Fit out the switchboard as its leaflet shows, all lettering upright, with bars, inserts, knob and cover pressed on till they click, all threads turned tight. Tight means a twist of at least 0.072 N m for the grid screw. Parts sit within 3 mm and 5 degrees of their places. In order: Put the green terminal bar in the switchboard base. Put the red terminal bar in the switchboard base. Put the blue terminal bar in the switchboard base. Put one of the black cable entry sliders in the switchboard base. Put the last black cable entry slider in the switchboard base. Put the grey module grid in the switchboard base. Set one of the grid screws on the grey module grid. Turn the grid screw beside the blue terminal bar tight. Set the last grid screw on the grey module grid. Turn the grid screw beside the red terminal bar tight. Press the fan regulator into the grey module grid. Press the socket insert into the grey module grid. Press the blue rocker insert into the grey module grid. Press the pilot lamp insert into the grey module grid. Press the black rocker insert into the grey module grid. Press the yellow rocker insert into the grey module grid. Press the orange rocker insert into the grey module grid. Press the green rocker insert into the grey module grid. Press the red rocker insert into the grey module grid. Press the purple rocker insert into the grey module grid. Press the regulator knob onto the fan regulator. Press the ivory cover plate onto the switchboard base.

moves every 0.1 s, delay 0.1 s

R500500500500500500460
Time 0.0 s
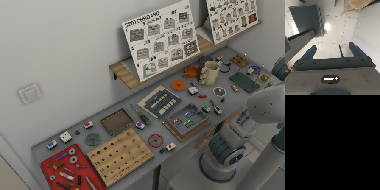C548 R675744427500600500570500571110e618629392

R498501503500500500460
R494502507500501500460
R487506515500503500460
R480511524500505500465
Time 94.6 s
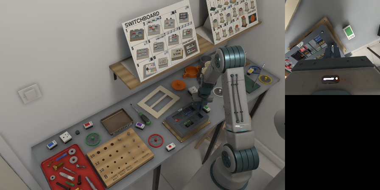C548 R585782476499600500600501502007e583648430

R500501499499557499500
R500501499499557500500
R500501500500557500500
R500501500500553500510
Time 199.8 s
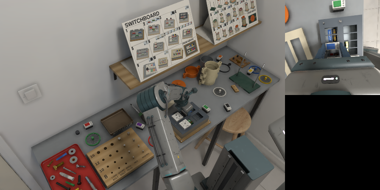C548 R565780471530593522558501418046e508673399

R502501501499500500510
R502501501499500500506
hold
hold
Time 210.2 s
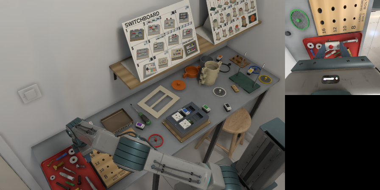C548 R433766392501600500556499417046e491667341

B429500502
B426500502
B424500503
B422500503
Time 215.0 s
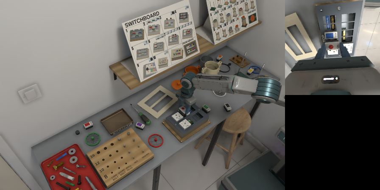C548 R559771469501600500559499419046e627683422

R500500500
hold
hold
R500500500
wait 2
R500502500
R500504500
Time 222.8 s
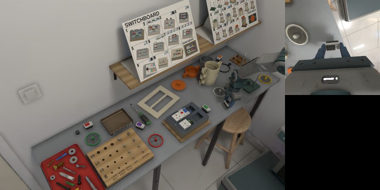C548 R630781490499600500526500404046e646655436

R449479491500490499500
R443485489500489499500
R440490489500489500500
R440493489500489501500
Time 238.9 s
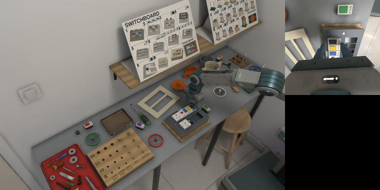C548 R573775482499600502568502426052e631675428

R539484550504471505500
R541485550505471505500
R542486551505472505500
R541486550506472505500
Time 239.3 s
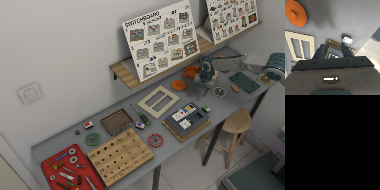C548 R588768502491600505590510458056e641664441

R541486550507473505500
R542487551508474505500
R542488551508475505500
R542489552509476506500
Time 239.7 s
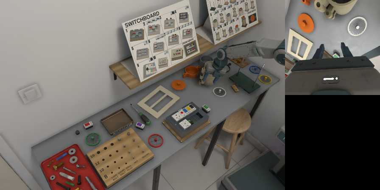C548 R605763522482598509598518495056e655656455

R541489552511477506500
R541490553512478506500
R539491554513479505500
R538493556513480505500
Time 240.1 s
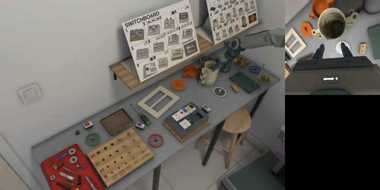C548 R622759542471595515592524530056e671653469

R536494557514481506500
R534496558516482506500
R532499559517484506500
R527502560517486506500
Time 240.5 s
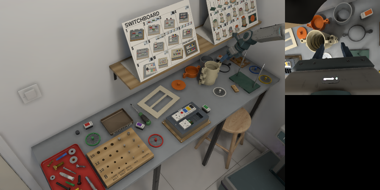C548 R637757565459588523579521558056e688656483

R523506562518488507500
R517512563518491507500
R511519561517493507500
R501528558516496507500
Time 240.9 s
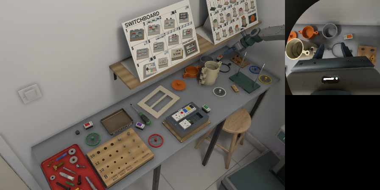C548 R647759589448578535566511574056e704670497

R495537553515498507500
R492543541511500506500
R492545528508501505500
R493536514
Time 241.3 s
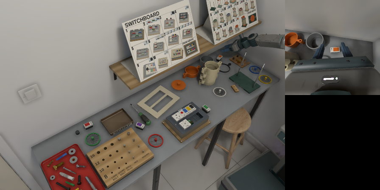C548 R647773611440565546562501579056e708698507

R495525505
R496511501501501501500
hold
hold
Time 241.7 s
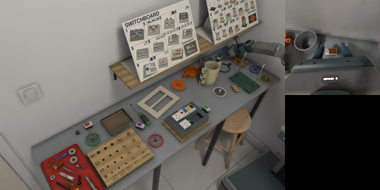C548 R646783614439562549563500578056e706712509

hold
R500500497
R501501494499500499500
R503503492
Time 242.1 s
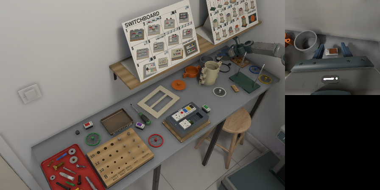C548 R646784614439561550563500578056e707711509

R504505492
R503509495500500499500
R501512498
R499513499
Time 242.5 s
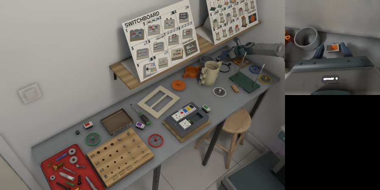C548 R647786611440563549563500578056e709709509

R500509500
hold
R500501499
hold
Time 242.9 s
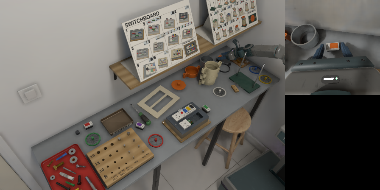C548 R647789611440563549563500578056e709712509

R500500500500500500460
R500500500500500500460
R500500500500500500460
R500500499500500500490
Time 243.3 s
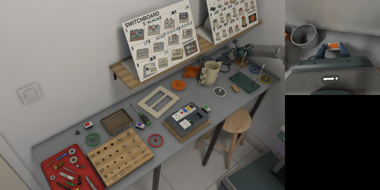C548 R647789611440563549563500578046e709712509

R500500500500500500490
R500500500500500500490
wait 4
R500493500
R500485499
R500469495499498499500
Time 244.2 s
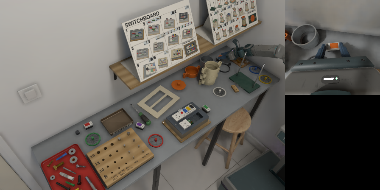C548 R647788611440563549563500578046e709711509

R500458488498497497500
R500451475495494493500e493439488
R499452461493490490500e488434482
R496459449492487488500
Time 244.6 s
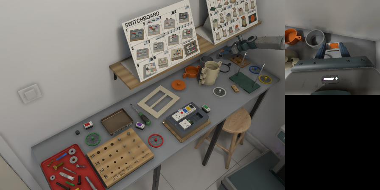C548 R647772605441568543559499581046e709695507

R493469441492485488500
R489478436492483489500
R486484434492482490500
R482490432493482492500
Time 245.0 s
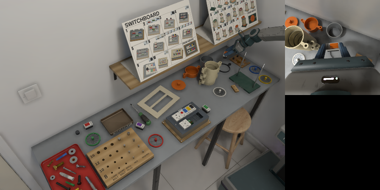C548 R644759581445580524541501591046e704671497

R479494432494482494500
R476497433495482497500
R475499434495482498500
R473501435496483499500
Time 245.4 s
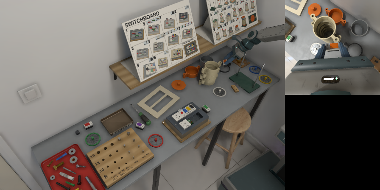C548 R635757555447585505518506598046e701659489

R471502436496483501500
R469503437497483502500
R468504439497484503500
R466504440498485504500
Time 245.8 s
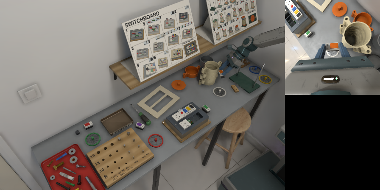C548 R623758530447584489495510599046e699654484

R466505441498486506500
R465506442499486506500
R464507443499486507500
R462507443499487507500
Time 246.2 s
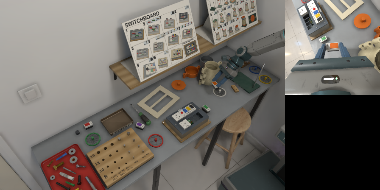C548 R608760506445580476475511596046e695654483

R462507445499488508500
R461508445499488509500
R460509446500489509500
R460510448500489510500
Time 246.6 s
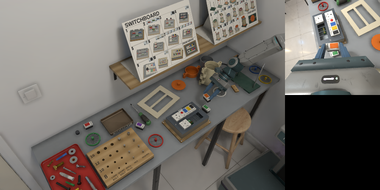C548 R592764484441573465457508590046e690659486

R460511449499490510500
R462513455499491509500
R466513461499493508500
R477513473500495506500
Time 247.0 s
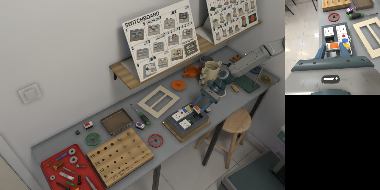C548 R576768465438565457444502583046e681671490

R488511486500497504500
R496507495
hold
R500500499
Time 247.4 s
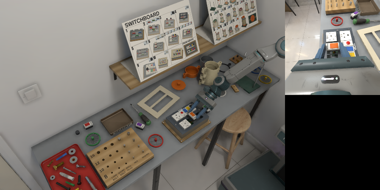C548 R571772459437562454441499581046e676680493

hold
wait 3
R500501499499500501500
R499502498498500502500
R499505498497500502500
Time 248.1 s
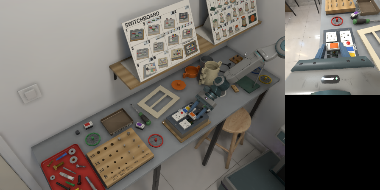C548 R571772459436562454441499581046e677681493

R499508499498500502500
R500508500
R500506500
hold
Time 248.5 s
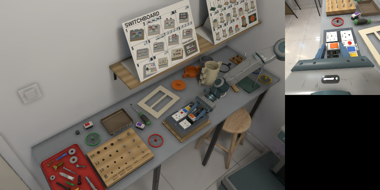C548 R571775458435559452441500581046e678686496

hold
R500503501
R501502501
hold
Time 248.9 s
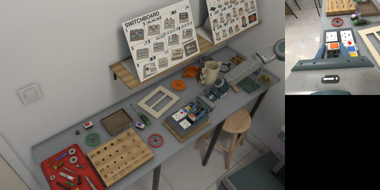C548 R571775458434558452441499581046e678686496

hold
hold
R500503500
R500504500
hold
R500505500
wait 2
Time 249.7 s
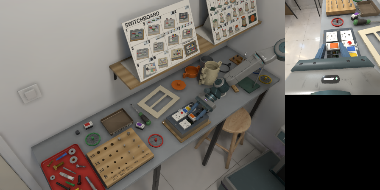C548 R571775458434558452441499581046e678686496

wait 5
R500503499
R500502498
hold
R501501499
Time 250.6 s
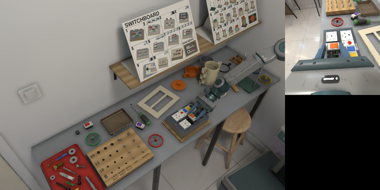C548 R571775458434559453441499581046e678686496

hold
R501501500
R500501501
hold
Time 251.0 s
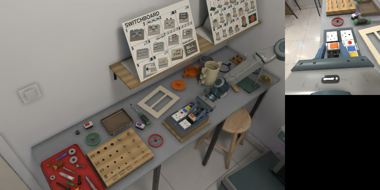C548 R571775458435559452441500581046e678686496

hold
R499501501
R498501501
hold
R498501500
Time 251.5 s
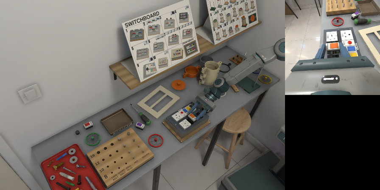C548 R571775458435559452441501581046e678686496

hold
R498501499
R499501499
hold
R501501499
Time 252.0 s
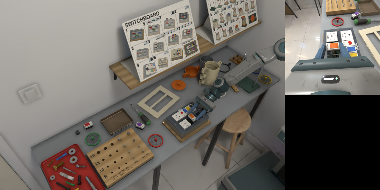C548 R571775458435559452441500581046e677686496

R501502500
hold
R500503501
R500504501
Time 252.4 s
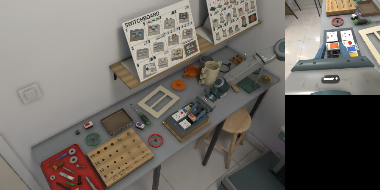C548 R571775458434558452441500581046e678686496

hold
hold
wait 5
R499503501
R498502501
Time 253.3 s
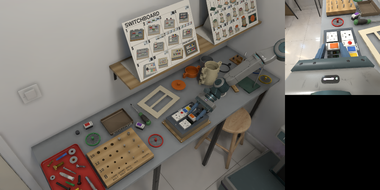C548 R571775458434558452441501581046e678687496

R498502500
hold
R499502499
hold
R500502499
hold
